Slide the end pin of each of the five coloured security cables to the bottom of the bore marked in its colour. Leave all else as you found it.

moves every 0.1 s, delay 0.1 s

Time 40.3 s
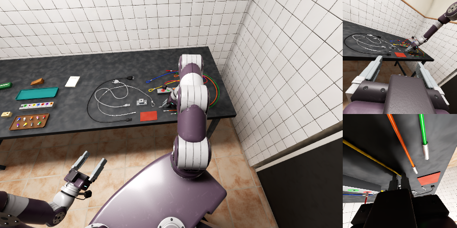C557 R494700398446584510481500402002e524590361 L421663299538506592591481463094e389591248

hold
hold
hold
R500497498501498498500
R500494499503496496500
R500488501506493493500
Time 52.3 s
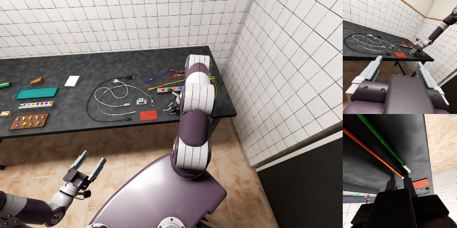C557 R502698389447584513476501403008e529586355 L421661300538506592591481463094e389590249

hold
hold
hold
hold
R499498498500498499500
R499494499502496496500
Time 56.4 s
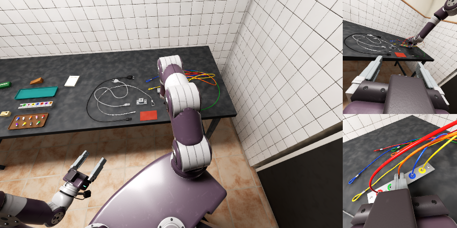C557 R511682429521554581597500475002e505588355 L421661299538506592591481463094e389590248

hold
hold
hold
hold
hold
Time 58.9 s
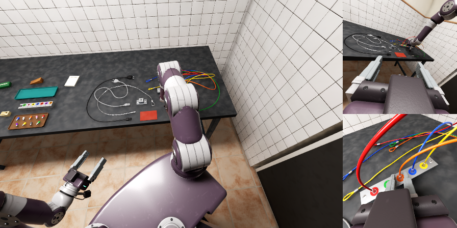C557 R511690429522554581597498475022e504595357 L421661299538506592591481463094e389590248

hold
hold
R499497494498500501500
R498493489496501503500
R496487483493503507500
R495483478491505510514
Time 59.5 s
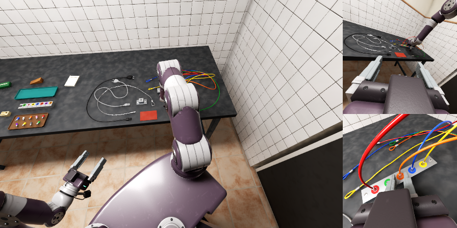C557 R511689427521557579597499475022e504592356 L421661299538506592591481463094e389590248

R496483476490507512500
R499486477489508513500
R503492480489510514500
R506496482489511514500
R508498482490511513500
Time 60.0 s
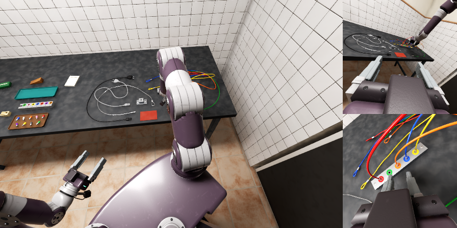C557 R510682414516576564590516459036e507575350 L421661299539506592591481463094e389590248

R508499481490511513500
R508499482490512513500
R507499482490512513500
R507499482490512513500
R507498483491512513500
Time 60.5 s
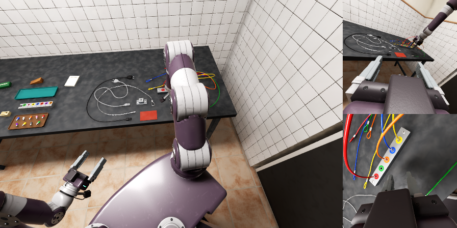C557 R514682405508588547574526438036e514569348 L421661299539506592591481463094e389590248

R506499483491512513500
R506500483491512513500
R506500484491513513500
R505501485491513513500
R504502485491512513500
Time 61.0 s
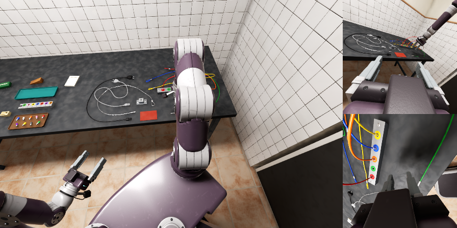C557 R516682398496594533554530421036e519567346 L421661299539506592591481463094e389590248

R504501486491512513500
R504501486491513513500
R504501486492513513500
R504501486492512512500
R504500487492512513500
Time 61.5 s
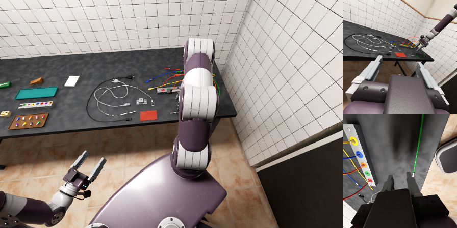C557 R518683391479596520527526407036e527567346 L421661299538506592591481463094e389590248

R503500487492512513500
R503500488492512513500
R503502488492512513500
R503504489492512513500
R502508490492511512500
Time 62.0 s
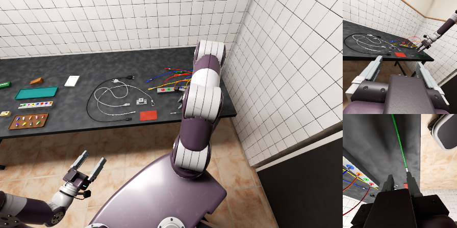C557 R520684384459590513498513401036e537571347 L421661299538506592591481463094e389590248

R501511492492510511500
R500511494494508509500
R500507496496505506500
R500503497498502503500
hold
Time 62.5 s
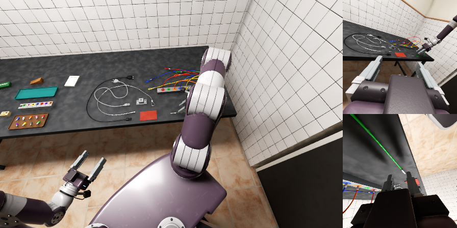C557 R520689381446584509483500402036e542578349 L421661299538506592591481463094e389590248

hold
hold
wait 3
R495505500501500500486
R490511500
R487517500
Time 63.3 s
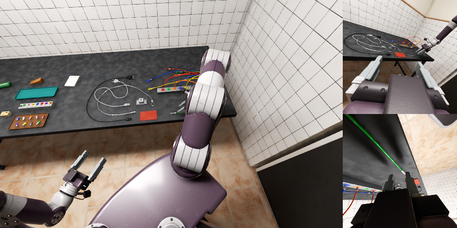C557 R518691382446584510483500402022e541580351 L421661299538506592591481463094e389590249

R486519501
R490515501500501500500
R495509499
R499503498
R500500499
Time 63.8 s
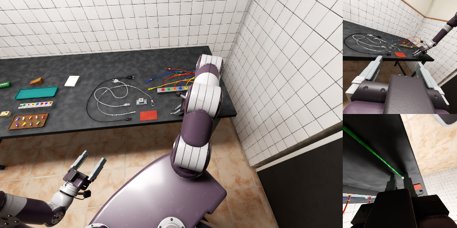C557 R514698382446584510482500402022e539586353 L421661299538506592591481463094e389590248

hold
hold
R500500499500500500478
hold
hold
hold
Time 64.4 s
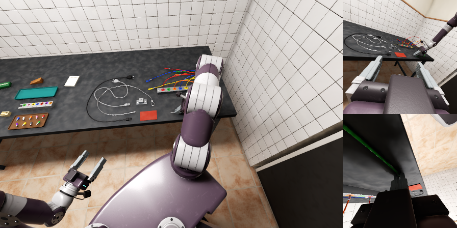C557 R514698382446584510482500402002e539586353 L421661299538506592591481463094e389590249

hold
hold
R500497499501498498500
R499493500502496496500
R499487502504493493500
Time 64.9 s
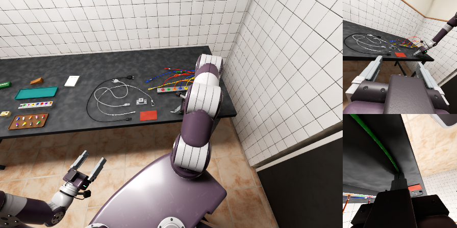C557 R514697382448585510484502401002e538585353 L421661299538506592591481463094e389590248

R500482503506490490500
R500480504508489488500
R498481506509488488500
R498482508509488487500
R498482510509488487500
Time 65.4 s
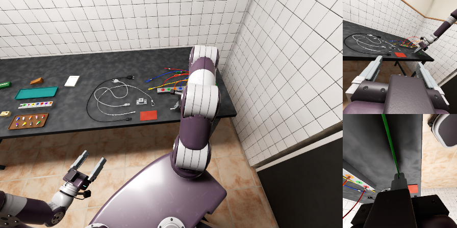C557 R514689385463592513504516401002e532575349 L421661299538506592591481463094e389590249

R498483511509488488500
R498484511509488488500
R497486514510488488500
R496489516510489488500
R496491517510489488500
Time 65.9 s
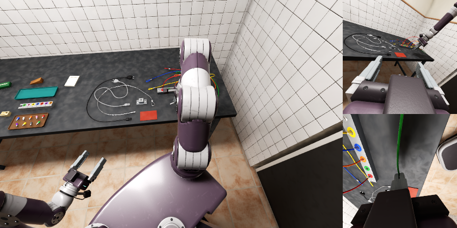C557 R512681393482595525533530410002e522566345 L421661299538506592591481463094e389590249

R496493519510489488500
R496493520510489488500
R496493520510489488500
R495493520510489488500
R495493520511489487500
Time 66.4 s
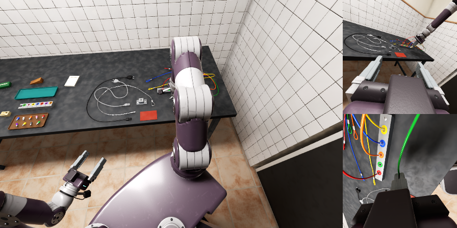C557 R510677404496592539557534425002e515565346 L421661299538506592591481463094e389590248

R494494520511490487500
R494494520510490487500
R495496519510490487500
R495498518510489487500
R494500517510490486500
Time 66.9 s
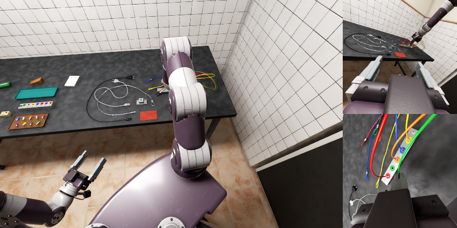C557 R507676415508582556578530445002e508569349 L421661299538506592591481463094e389590248

R494502516510490486500
R494503516509491486500
R495503516509491486500
R494503516510491486500
R494505514510491487500
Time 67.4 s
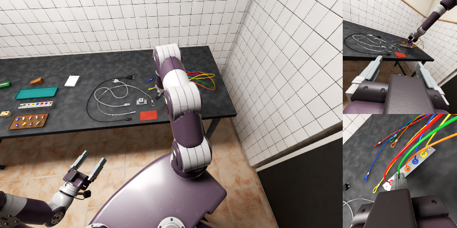C557 R503677424517568571592516463002e502577352 L421661299538506592591481463094e389590248

R495507510509492487500
R496509507508492487500
R497508503506494490500
R498506500504496493500
R500503499
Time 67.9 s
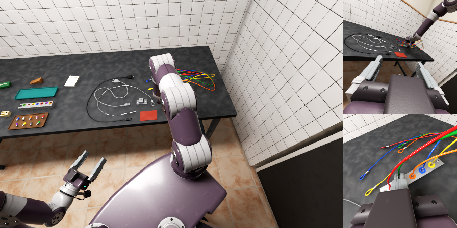C557 R501681428520555581597501476002e498587354 L421661299538506592591481463094e389590248

hold
hold
hold
hold
hold
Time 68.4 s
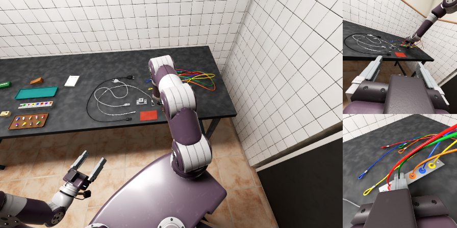C557 R501682428520555581597500476002e498588354 L421661299538506592591481463094e389590248

hold
hold
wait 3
R501501499
R502503499
R502505499
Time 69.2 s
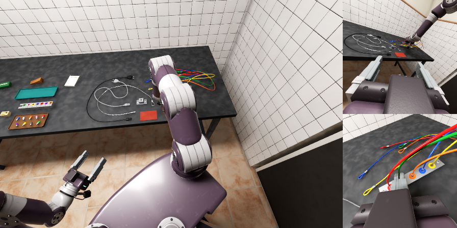C557 R501683428520555581597500476002e498589355 L421661299538506592591481463094e389590248

R501506499
R500509499500500499500
R499511499500500498500
R500511499
R500509498
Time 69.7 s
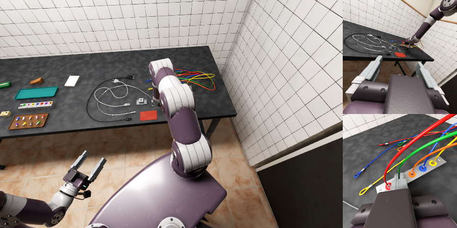C557 R501687428521554581597499476002e497593355 L421661299538506592591481463094e389590248

R501505498
hold
hold
hold
R500500499499500500520
hold
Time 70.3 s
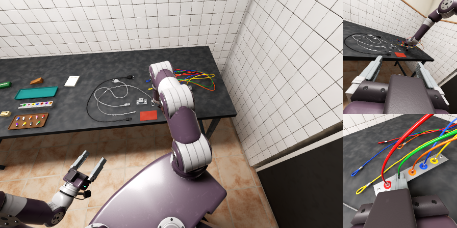C557 R501690428521554581597498476002e497595356 L421661299538506592591481463094e389590248

hold
hold
hold
hold
hold
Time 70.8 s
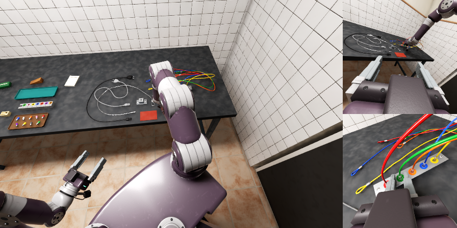C557 R501690428521555581597498476022e497595356 L421661299538506592591481463094e389590248

hold
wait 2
R500496496
R499493491499500500500
R496486483497500501500
R494478477494500502538
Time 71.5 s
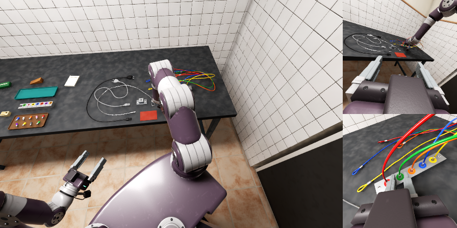C557 R501688425521556580597498476022e496593355 L421661299538506592591481463094e389590248

R493471472490500502500
R492466469487500503500
R492465470486500504500
R493467474487500503500
R496475481490501502500
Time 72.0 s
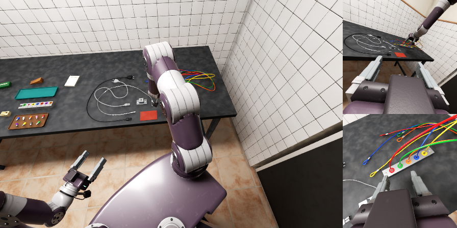C557 R496670409517573567597498477060e497566344 L421661299539506592591481463094e389590249

R498484488494501502500
R499492494497500501500
hold
hold
hold
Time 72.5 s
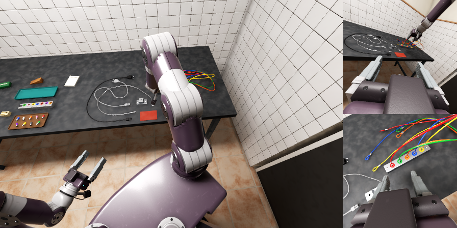C557 R495666406516576562597499477060e498561341 L421661299538506592591481463094e389590248

hold
hold
hold
hold
hold
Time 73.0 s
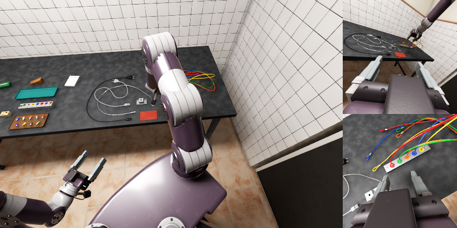C557 R495666406516577562597499477060e498561341 L421661299538506592591481463094e389590248

hold
hold
hold
hold
hold
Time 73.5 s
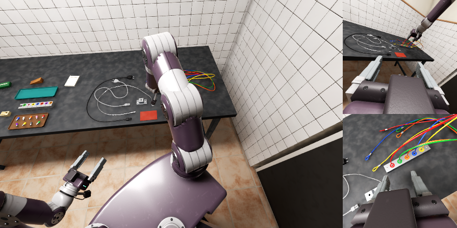C557 R495666406516577562597499477060e498561341 L421661299538506592591481463094e389590248

done
